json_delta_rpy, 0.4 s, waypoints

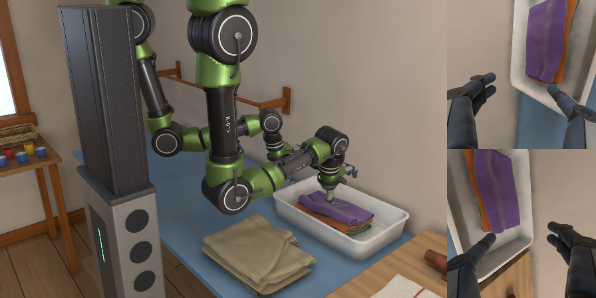R 544 -238 204, 75 13 -65, 65 0 76, 85, tips 0 -52 146, 12 51 147, -12 50 147. L 544 -48 205, 75 -14 -65, -65 0 -76, 84, tips 0 52 146, 12 -50 147, -12 -50 147. Base. Camera -433 -927 811, 54 75 -38, 80 -60 -3

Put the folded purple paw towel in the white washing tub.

{"right": {"position": {"x": -40.3, "y": 4.3, "z": 28.3}, "rotation": {"roll": 0.2, "pitch": -4.2, "yaw": 0.0}, "grip": 1.00, "thumb": {"thumb_x": 0.0, "thumb_y": -23.1, "thumb_z": -1.1}, "index": {"index_x": 0.0, "index_y": 23.3, "index_z": -1.0}, "middle": {"middle_x": 0.0, "middle_y": 24.0, "middle_z": -0.8}}, "left": {"position": {"x": -40.4, "y": 14.2, "z": 28.0}, "rotation": {"roll": 0.0, "pitch": -4.4, "yaw": 0.2}, "grip": 1.00, "thumb": {"thumb_x": 0.0, "thumb_y": 23.4, "thumb_z": -0.7}, "index": {"index_x": 0.0, "index_y": -24.1, "index_z": -0.5}, "middle": {"middle_x": 0.0, "middle_y": -24.1, "middle_z": -0.5}}, "base": {"forward": 0.0, "left": -0.3, "turn_left": 0.0}}
